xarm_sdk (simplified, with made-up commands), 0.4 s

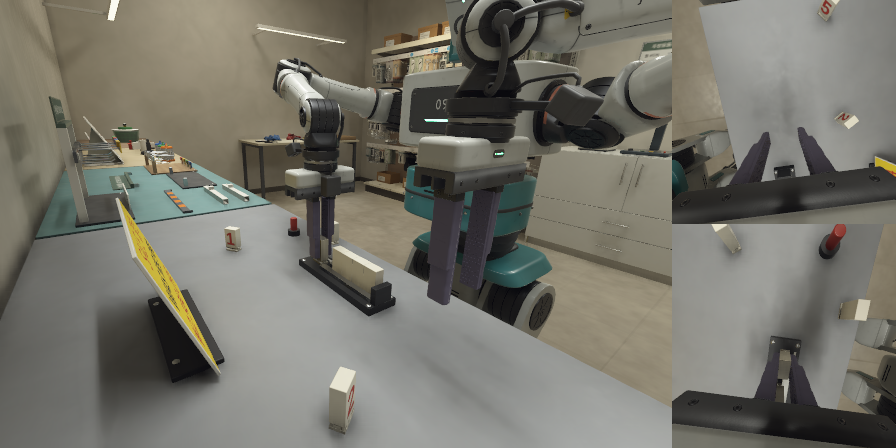R 419 -48 41, 0 0 -100, -100 -4 0, 17. L 425 275 119, 0 0 -100, 100 5 0, 51. Base. Camera 729 479 303, -52 -79 -32, -84 54 2
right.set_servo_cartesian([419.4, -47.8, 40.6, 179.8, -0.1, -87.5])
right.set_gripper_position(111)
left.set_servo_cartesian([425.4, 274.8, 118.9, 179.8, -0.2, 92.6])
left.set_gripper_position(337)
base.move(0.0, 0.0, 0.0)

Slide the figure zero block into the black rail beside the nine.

right.set_servo_cartesian([418.6, -24.6, 38.5, 180.0, -0.1, -87.1])
right.set_gripper_position(0)
left.set_servo_cartesian([425.3, 274.9, 119.0, 179.8, -0.2, 92.6])
